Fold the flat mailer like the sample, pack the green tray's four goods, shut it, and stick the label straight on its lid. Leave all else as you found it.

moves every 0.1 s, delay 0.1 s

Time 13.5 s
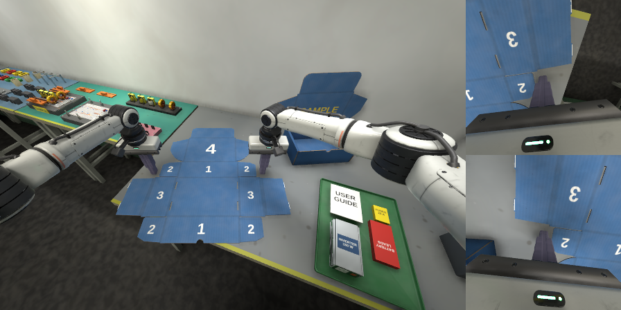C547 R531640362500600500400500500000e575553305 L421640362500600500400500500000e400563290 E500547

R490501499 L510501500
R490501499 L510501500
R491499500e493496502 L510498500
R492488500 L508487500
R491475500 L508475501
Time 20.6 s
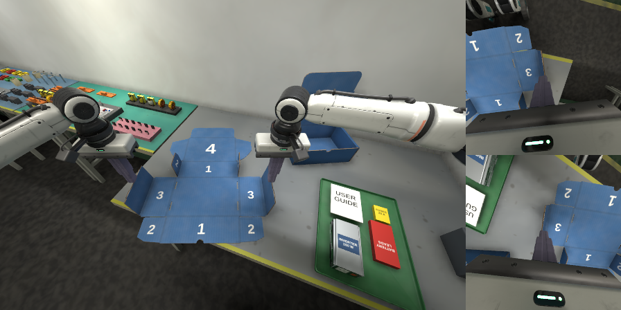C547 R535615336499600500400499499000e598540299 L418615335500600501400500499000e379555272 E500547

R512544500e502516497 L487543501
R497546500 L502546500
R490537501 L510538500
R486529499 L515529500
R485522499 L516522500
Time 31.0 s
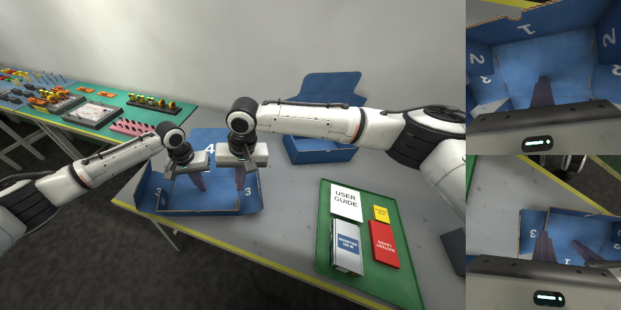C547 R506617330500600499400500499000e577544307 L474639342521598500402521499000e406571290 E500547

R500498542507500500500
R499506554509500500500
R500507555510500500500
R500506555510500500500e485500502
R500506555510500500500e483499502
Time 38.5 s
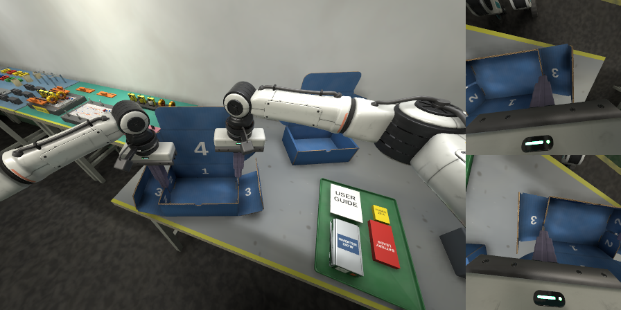C547 R505614341500600500400500499000e573542308 L445622336500600501400500499000e391561284 E500547

R519466496500493503540
R540483499500488504540
R552497501500486505540e554501483
R553504501500485506540e554505478
R552509501500485506535e551507474
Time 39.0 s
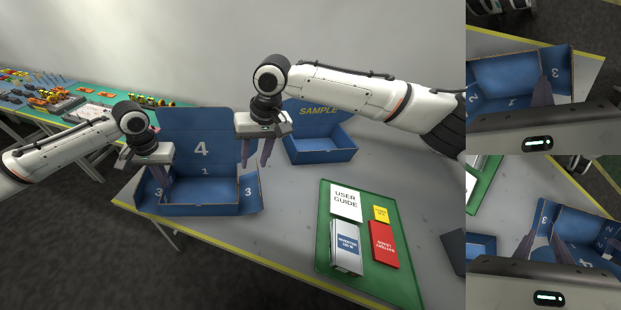C547 R519601339494600501401494484055e590538303 L445623336500600501400500499000e390561284 E500547

R546515501501486506500
R522528501501489508500
R495537501500492510500
R473529501500495513500
R460515501501496516500
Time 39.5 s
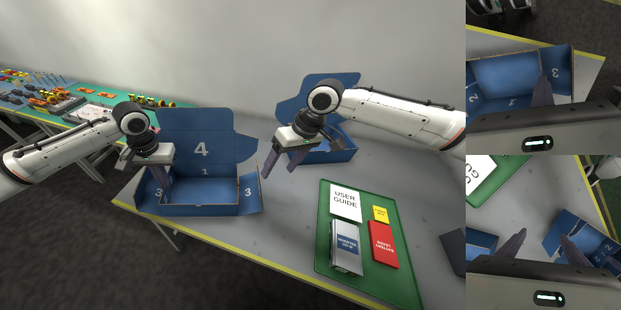C547 R535613339478598500410480462090e608546292 L445623336500600501400500499000e390561284 E500547

R460511500502496518500
R465513500502496517500e499519496
R468511500502496513500e495514500
R469507501502496508500
R470503501504495501500
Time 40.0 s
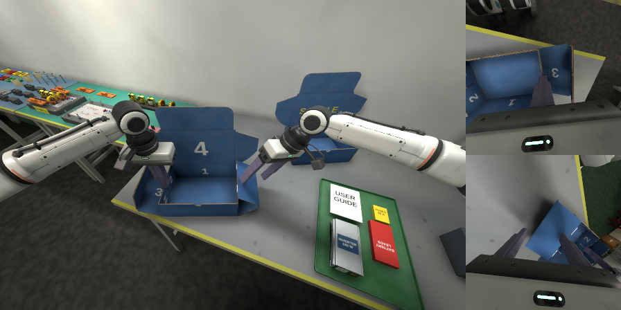C547 R516619339451587499423456454090e606556291 L445622336500600501400500499000e390561284 E500547

R471501500506493495500
R474500500508492491500
R479502501510491488500
R488504501511491487500
R497505501511492486500
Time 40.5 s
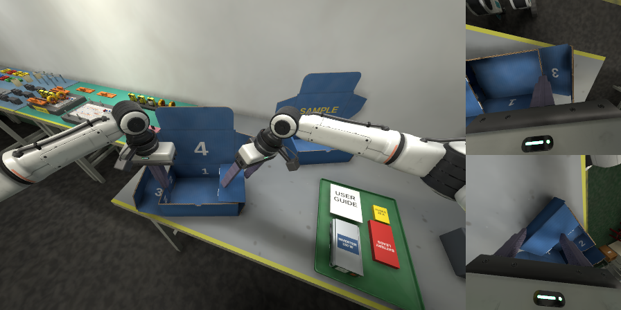C547 R502620339460591504426470439090e594555299 L445622336500600501400500499000e390561284 E500547

R501505502511493486500
R501505501511494486500
R502504501510495485500e481487509
R502504501510495484500
R502503501510496484500
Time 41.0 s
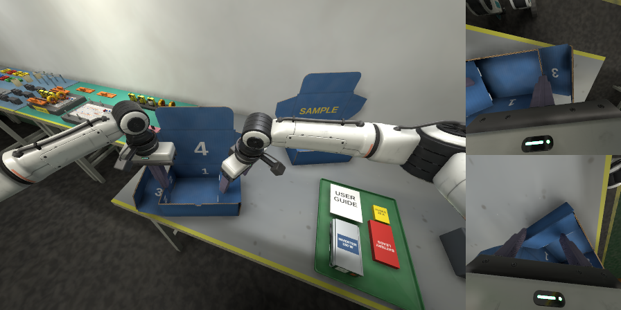C547 R502623339484597520431504428090e584549304 L445622336500600501400500499000e390561284 E500547

R503503500510496484500
R505501500510494484500
R506499501509492485500
R505497501507489487500
R503497501506487489500
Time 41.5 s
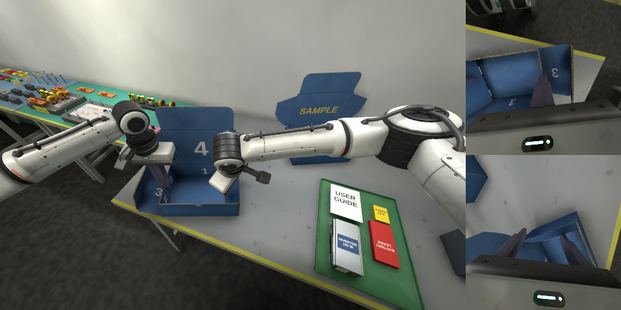C547 R503622339508592538444536425090e571544308 L445622336500600501400500499000e391561284 E500547

R503499501503485491500
R503500501500484493500
R505501501499489495500
R506503501
hold
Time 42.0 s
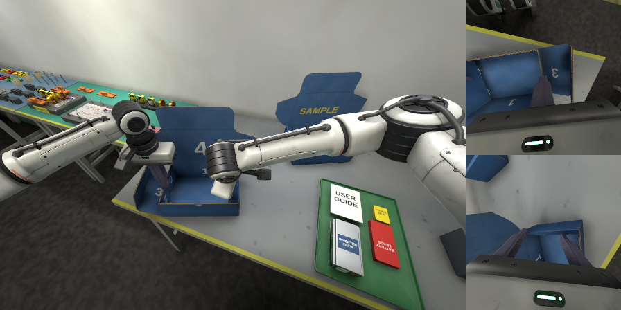C547 R502620339508588546468546417090e569541308 L445622336500600501400500499000e391561284 E500547

hold
hold
hold
hold
hold
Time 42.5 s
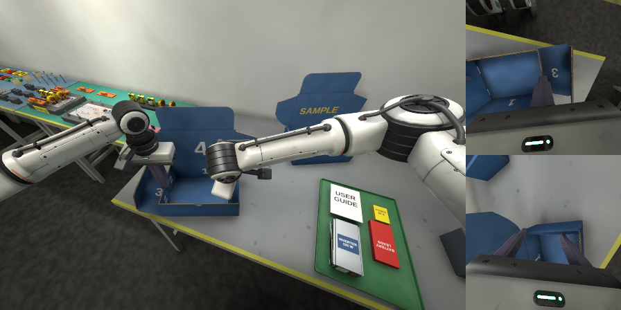C547 R502620339508589546469546417090e569541308 L445622336500600501400500499000e391561284 E500547

hold
hold
hold
hold
hold
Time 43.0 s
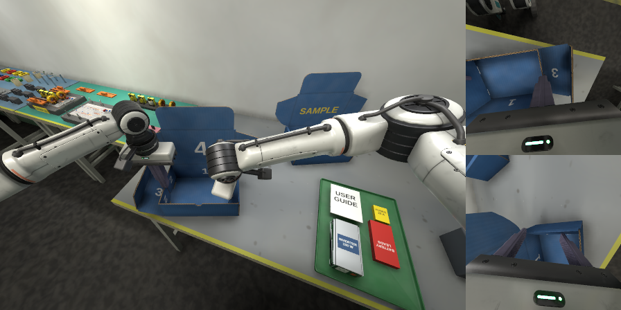C547 R502620339508589546469546417090e569541308 L445622336500600501400500499000e391561284 E500547

R506507502499498497500
R506512502499495496500e500500500
R506515503499494496500e500501500
R507515503499493495500
R506517503499492495500
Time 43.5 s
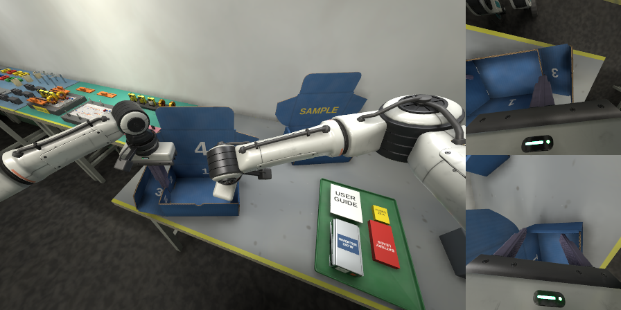C547 R502622339507589546474546415090e569541308 L445622336500600501400500499000e391561284 E500547

R505520504498492495500
R504523505496492495500
R503525505495492496500
R504525505
R504524505
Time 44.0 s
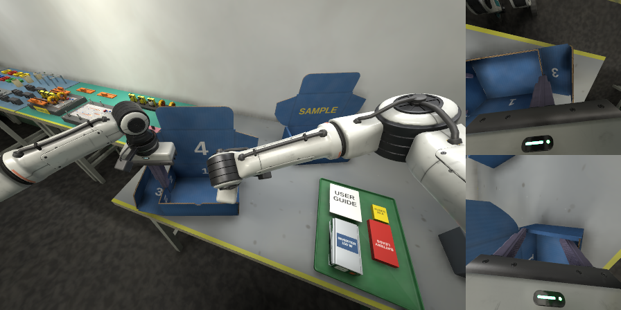C547 R502624340507586550488550414091e568541309 L445622337500600502400500499000e391561285 E500547

R505519504
R506513503
R507508502493497499500
R507503500493498499500
R507503500
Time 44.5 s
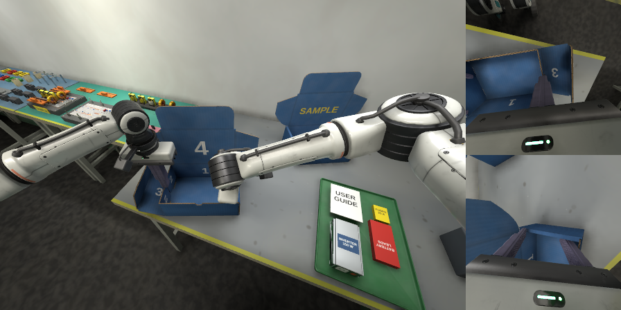C547 R502623340506587550489550414091e569540309 L445622336500600501400500499000e391561284 E500547

hold
hold
R503509501
R501514501
R501520502
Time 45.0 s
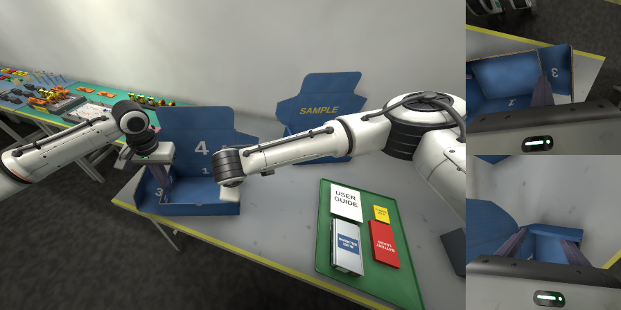C547 R503623340505588548490548413090e570540308 L445622336500600501400500499000e391561284 E500547

R501523503
R502523503
R502520502
R501511501
R500503499492500501500e504495500
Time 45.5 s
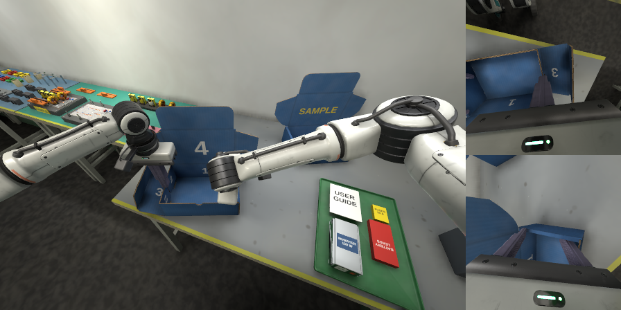C547 R502624341507585551491552415090e568542309 L445622337500600502400500499000e390561285 E500547

R500501499
hold
hold
hold
R500506500 L501485500499500500540
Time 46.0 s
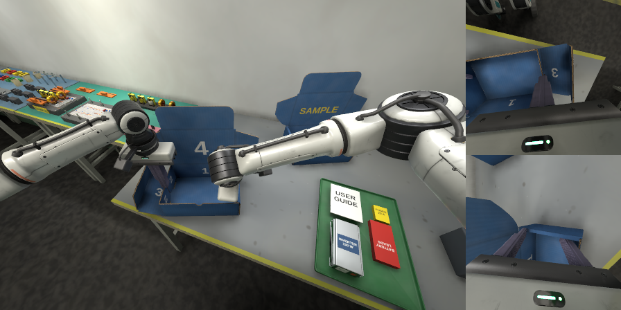C547 R502624340507588547490548413090e568540308 L445622336500600501400500499000e390561284 E500547

R500509501 L502462500499500500540
R501510500 L501448501500501499540
L494452501500503499540
L475471503500508497540
L457490504500512495540e474488477
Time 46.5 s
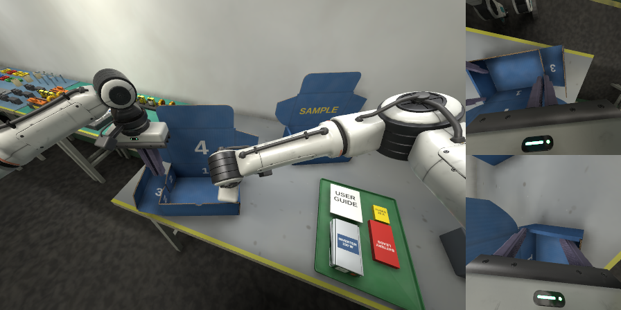C547 R502624340507587548490549413090e568540308 L444604336501600501400501501017e390554286 E500547

L448501505500514494540
L448505506501515494533
L450511505501515495500
L456516504501514494500
L481528503501511492500
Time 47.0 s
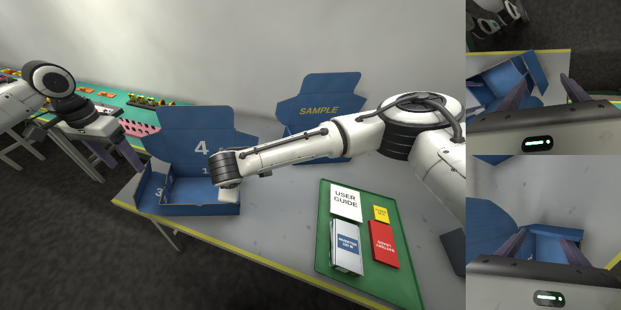C547 R502624340507587548490549413090e568540308 L419603338511599500404511526090e377550272 E500547

L509536503502507490500
L531528502502505487500
L541515502501504484500
L540511501501503483500
L535513501502503484500
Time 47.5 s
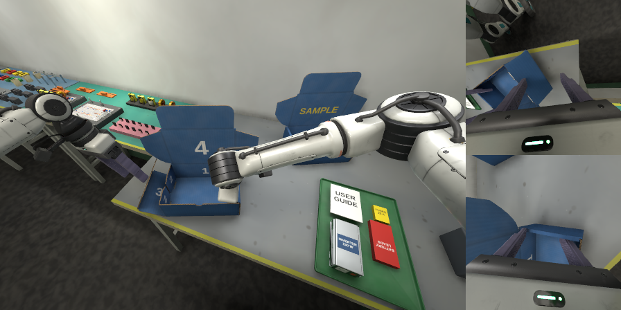C547 R502624340507587548490549413090e568540308 L424615338533594500414531540090e376556268 E500547

L532512501503504488500e503509500
L531508501503505492500
L530503501504506498500
L529501501505507504500
L525501502508508509500
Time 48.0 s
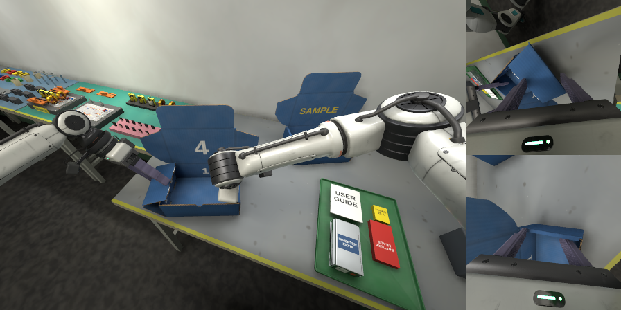C547 R503624340507587548491549413090e568540308 L442620338550586501424543549090e379561269 E500547

L521502501510509512500
L512504501510509513500
L504505502510508514500
L499506502510507514500
L498506501510507514500
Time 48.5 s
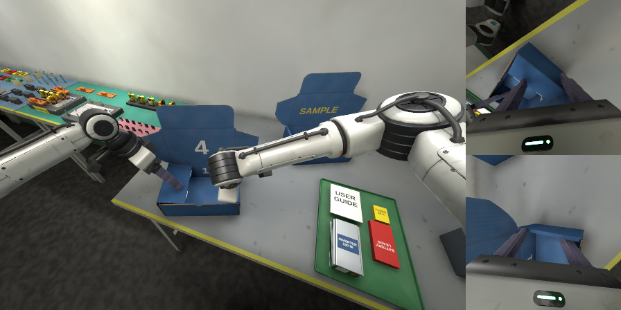C547 R502624340507587548490549413090e568540308 L450621338531595511426517565090e382561274 E500547

L498505501510506515500
L498504501510504516500
L498503501510503516500
L498502501510504516500
L496500501509506515500
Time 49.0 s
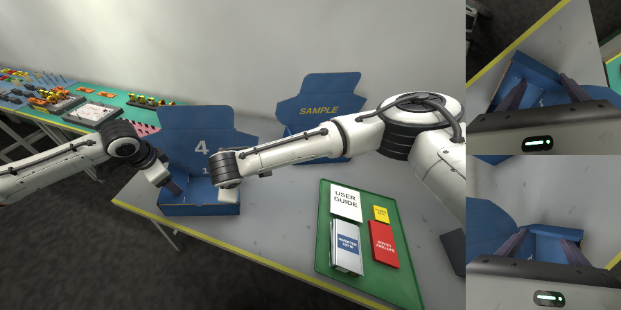C547 R502624340507587548490549413090e568540308 L449623339504596528433482572090e385562277 E500547

L495498501509509514500
L496498501507511513500
L497498501505513511500
L498498501503515509500e496492500
L499499501500516507500
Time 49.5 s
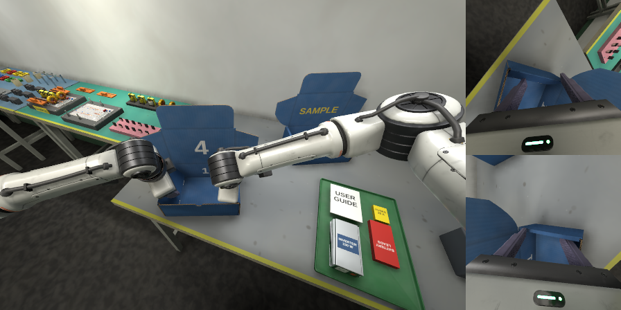C547 R502624340507587548490549413090e568540308 L448621339488589543453457577090e387562280 E500547

L497501500499511504500
L496503500499504502500
L495504501
hold
hold
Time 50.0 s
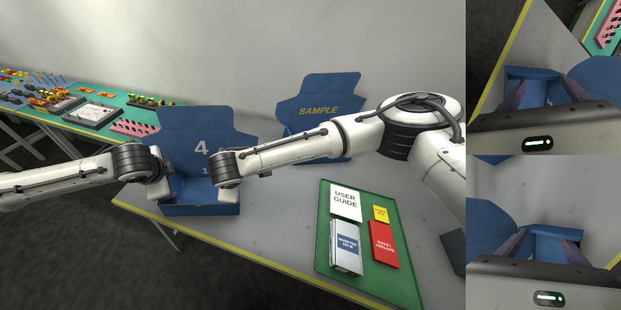C547 R502624340507587548490549413090e568540308 L449620338490588546468454583090e385560279 E500547

L495508502499502502500
L495512503499504503500
L494514503499506503500
L493515503499506504500
L493517503498507505500
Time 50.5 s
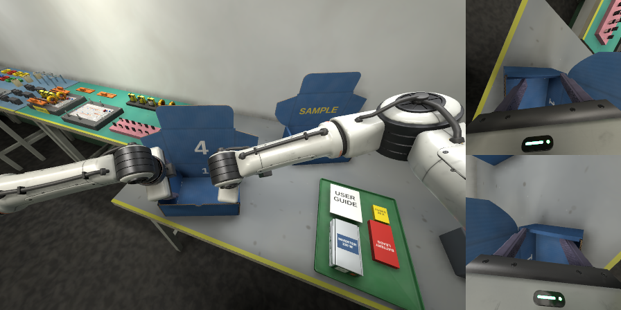C547 R502624340507587549490549413090e568540309 L449622339492588546473454584090e385560279 E500547

L493520503497508505500
L494523504496509505500
L495526504495508504500
L496525504494505502500
hold
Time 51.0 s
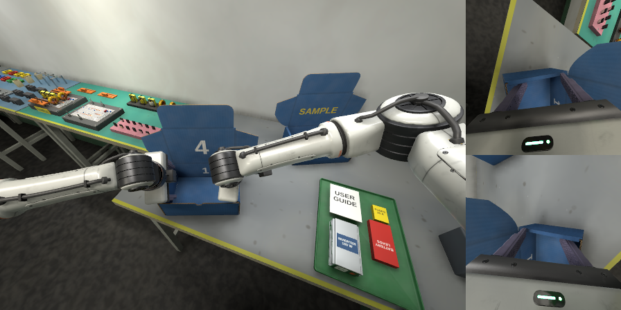C547 R502624341507587548490549413091e568541309 L449624340492586551488449585090e385561279 E500547

L495518503
L494513502492501500500
L494507501
L493503500493501499500
L494503500
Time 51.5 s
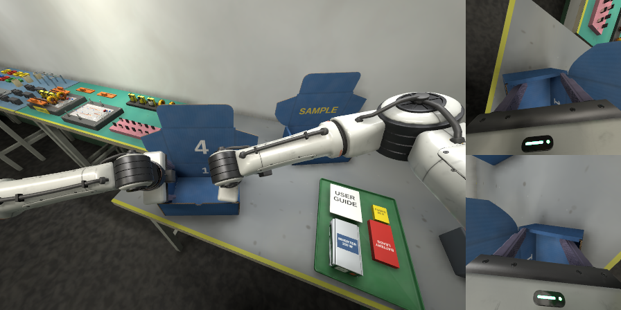C547 R502624340507587548490549413091e568540309 L448624340492586550489450586090e384560278 E500547

hold
L495504501
L495504501497499501500
hold
L495505501
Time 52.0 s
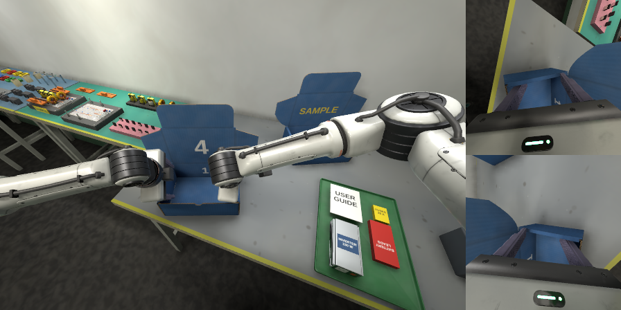C547 R502624340507587548490549413091e568540308 L448623339494588547489452587090e383559277 E500547

L497509501
L498514502
L498520503
L498523504
L498523503
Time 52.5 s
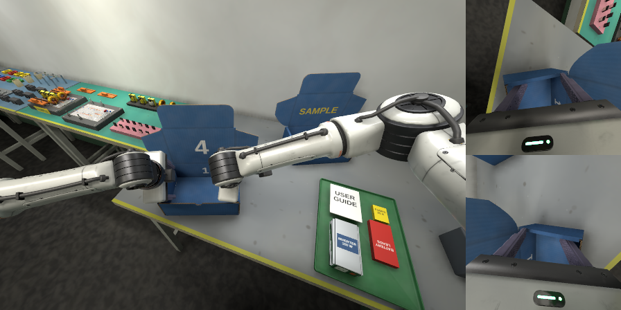C547 R502624341507587549490549413091e568541309 L448624340492587550489450586090e384560278 E500547

L497520502
L498511501
L499503499
L500501500
hold
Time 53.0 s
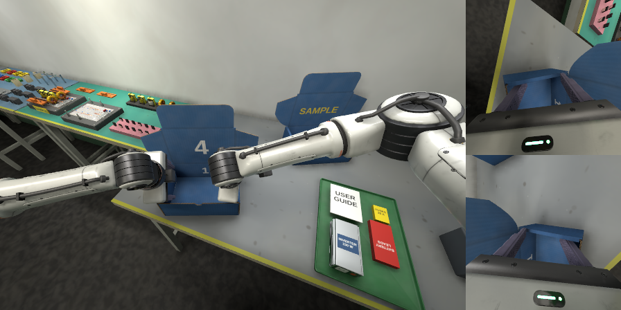C547 R502624340507587549490549413091e569540308 L448624339492587548489451587090e385560278 E500547

hold
hold
R498501499 L502498500
R496495499 L503495500
R499494500 L500495501
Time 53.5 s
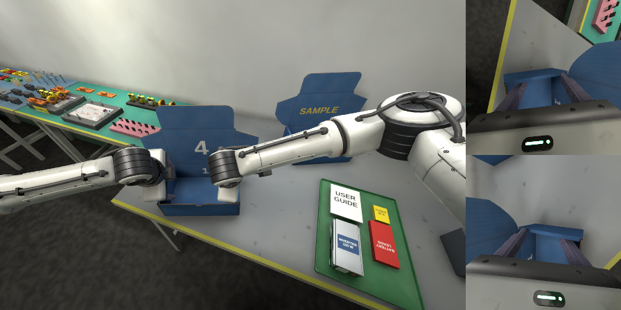C547 R502624339507588547490548413090e568540308 L449623339492588546489453588090e385559278 E500547

R504497500 L497499500
R509501503 L502501504
R514502508 L509502508
R519502511 L515501511
R522501513 L519501513
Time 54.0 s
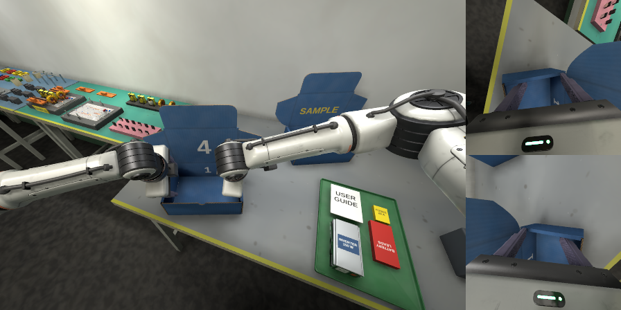C547 R506622342506589545490546412090e572539308 L451622341493589545489454588090e387559280 E500547

R524501515 L521500515e520501518
R525501516 L522500516
R526500516 L523500515
R526500516 L523500515
R524500515 L522500515
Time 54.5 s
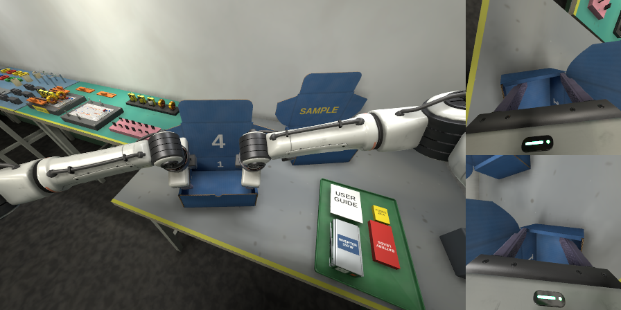C547 R518623349506589545490545412090e582538305 L463623349493589545488454588090e398561289 E500547

R523500514e513495496 L520500514
R519500512 L517500512
R515501510 L514500509
R506501506 L512500506
R496502502 L510501502
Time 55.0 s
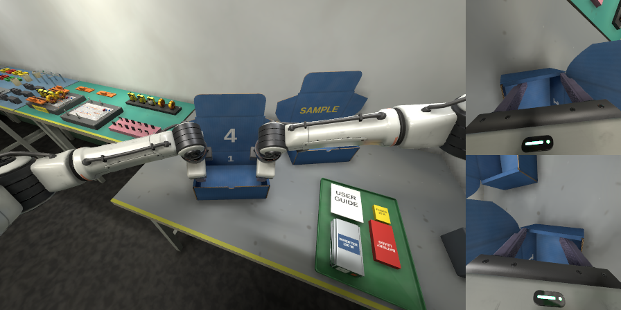C547 R527622356506589545490546412090e590536303 L473622355493589545488454588090e408562295 E500547

R493501500 L506501500
hold
hold
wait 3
R500500499
hold
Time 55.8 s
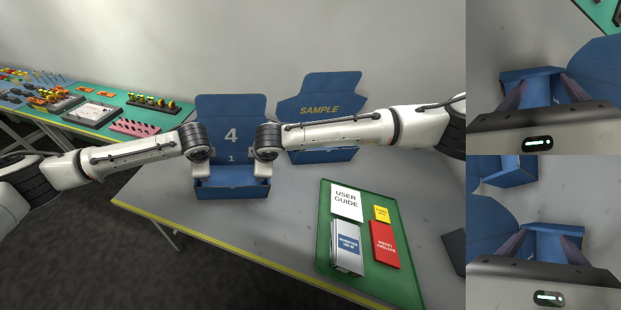C547 R526622356507589545490546412090e588536304 L475622355493589545489454588090e411562296 E500547

hold
hold
R502474492499499500505 L501482494
R505449482498496501500 L500463487500499500500e496482504
R514445470494490503500 L497454483499499500500
